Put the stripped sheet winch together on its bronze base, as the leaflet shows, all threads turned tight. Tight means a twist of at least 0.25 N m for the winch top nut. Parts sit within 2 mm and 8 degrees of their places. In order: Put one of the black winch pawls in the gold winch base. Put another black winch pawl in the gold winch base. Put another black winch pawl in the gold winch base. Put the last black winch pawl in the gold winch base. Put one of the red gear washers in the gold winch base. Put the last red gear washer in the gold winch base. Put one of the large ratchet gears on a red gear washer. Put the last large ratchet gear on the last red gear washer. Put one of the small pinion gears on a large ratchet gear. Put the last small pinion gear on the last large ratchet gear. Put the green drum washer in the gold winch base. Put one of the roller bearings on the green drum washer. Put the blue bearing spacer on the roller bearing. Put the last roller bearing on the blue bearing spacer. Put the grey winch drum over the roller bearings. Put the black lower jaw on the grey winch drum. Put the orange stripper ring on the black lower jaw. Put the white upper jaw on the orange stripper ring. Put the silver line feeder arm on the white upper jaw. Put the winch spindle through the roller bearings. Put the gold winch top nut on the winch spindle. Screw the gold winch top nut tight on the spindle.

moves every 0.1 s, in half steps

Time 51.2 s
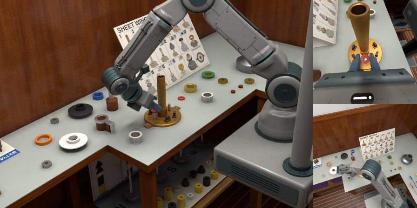C529 R491687581550570550571500430026e525586564

hold
R501504498
R499508497
R499512497
R501514498
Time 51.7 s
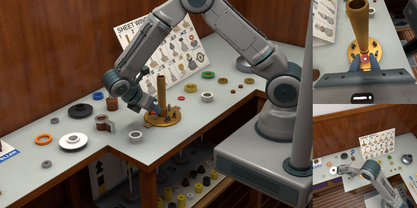C529 R491689581550570550571500430026e524587564

R502522501
R500530500
R500530500
R501526498
R501514498
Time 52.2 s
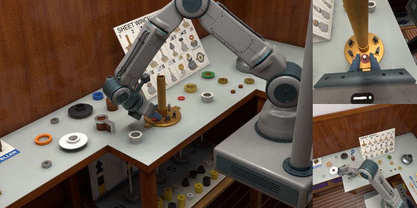C529 R491695581550570551571500430026e521590565

R500506500
hold
hold
R502504501500500500510
R502504501500500500509
hold
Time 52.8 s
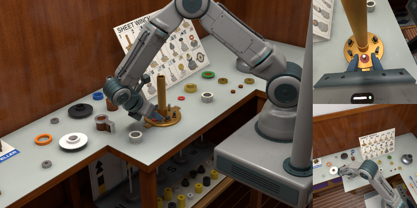C529 R491695580550570551571501430036e520590564

hold
R501502503
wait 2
R489486498497506501500
R480472494497512501500
R478470500498522503500
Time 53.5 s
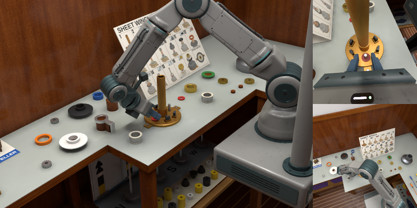C529 R489693580552571548568500427035e521590565

R484476509498532503500
R490484522498538503500
R495490528498540503500
R500494529498540503500
R501494530497538505503
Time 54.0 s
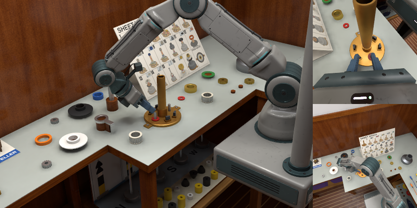C529 R487689585562574527540500408035e520592571

R503494531498538506500
R505496532499538504500
R507496532499538504500
R509496530499538504503
R512496528499540504500
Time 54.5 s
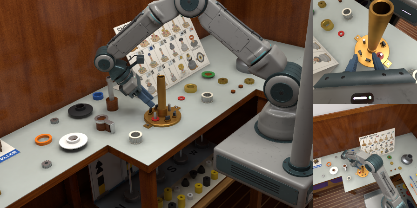C529 R488687593564577504506500400041e523593579

R512496528499540504500
R515496527499538504500
R518496527501538506504
R522496527501538506500
R524496526501538506500
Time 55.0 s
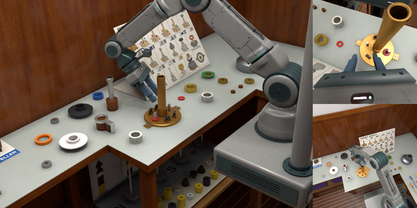C529 R493686600557580482470500404045e528592587

R525496524502538504500
R527496524502540504500
R529496525502540504500
R532496524502538504500
R532498524502538504500
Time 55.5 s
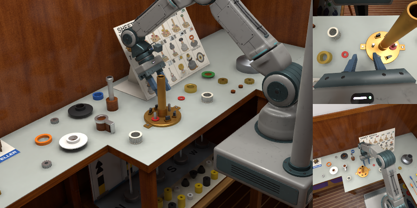C529 R500686606545583465439500421045e536587591

R532498524502538504500
R532498524503538502500
R534498525503540502500
R534500525503540502500
R534504525505538503500
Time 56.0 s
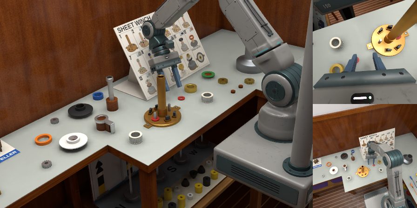C529 R509685613527585455414500448045e546582594

R532510524503538502500
R530516523504536501500
R524526519503526499500
R513530509502516501500
R507522505
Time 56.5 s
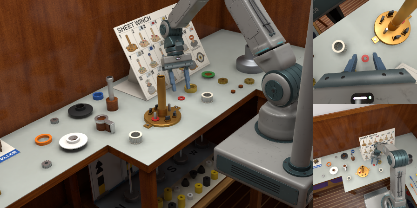C529 R516691618514586452404500473045e550582597

hold
hold
hold
R499518497
R498534496
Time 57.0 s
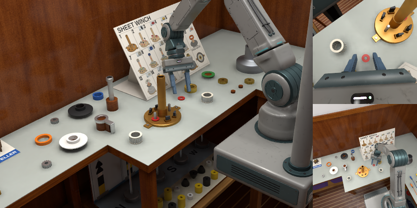C529 R516694618513587452404500474045e550582598

R498536496
R498526499
hold
R502504501
hold
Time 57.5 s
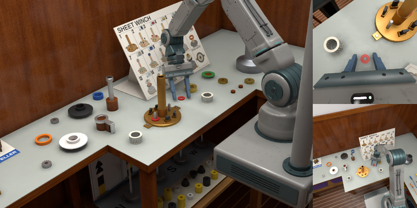C529 R516699617513587452404500474045e548585600

R500500500500500500476
R500500500
hold
R500500500500500500492
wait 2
R499478497500502500500
R497458493500506500500
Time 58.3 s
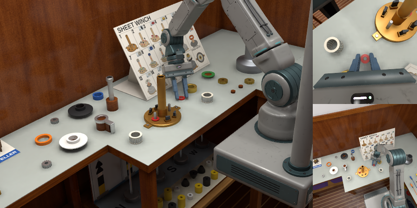C529 R515697617513586451403500474026e549584600

R492454483500516500500
R486464474500526500500
R483472469500532500500
R484478467500534500500
R483484464498536499500
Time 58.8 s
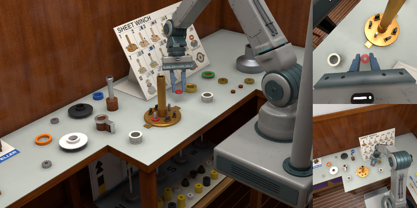C529 R512688611501587450400500497026e553577592

R483486464498536499500
R482486466500534500500
R482486466500534500500
R482488466500534500500
R483490464499534502500
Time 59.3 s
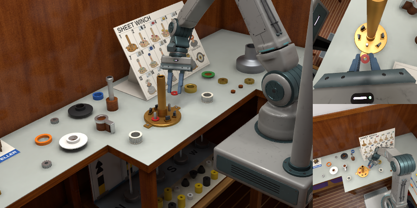C529 R507685601486587452404500529026e557571585

R480494462499532502500
R479500464500530500500
R480510469500520500500
R486518478500510500500
R492514490500504500500
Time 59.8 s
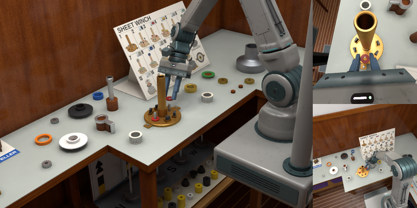C529 R502686593476586456413500549026e559569580

R498506496
hold
hold
R498504499
R499508494
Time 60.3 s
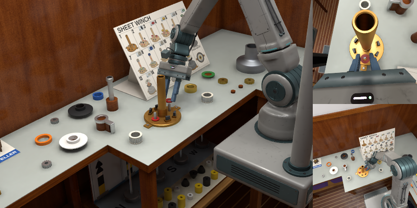C529 R502687592475586456413500549026e558569580

R499510494
R501510496
R501510498
R501514498
R500522500
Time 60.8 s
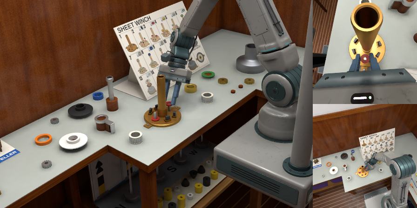C529 R502690591475586456413500549026e557570582

R500530500
R500532500
R501526498
R501514498
hold
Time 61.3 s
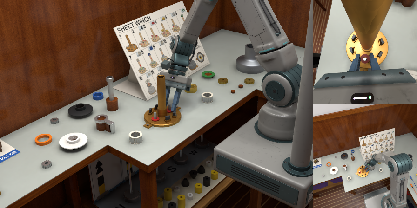C529 R502696591475586456413500549026e554573585

hold
R500502500500500500510
R500502500500500500509
hold
hold
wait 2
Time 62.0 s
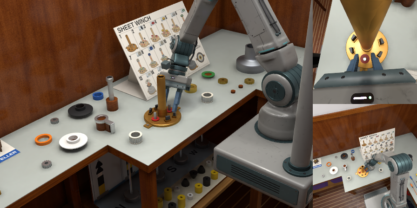C529 R502696591475586456413500549035e554573585

R509486511
R519470525
R537460545
R555462562500500500504
R567472575
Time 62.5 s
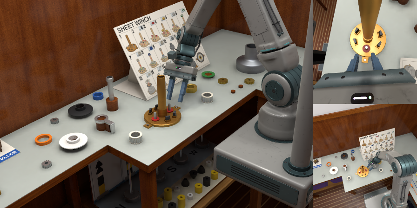C529 R509689600475586457413500549038e560570584

R575482578500500500510
R578490580
R578492580501500498510
R578494580
R578494577
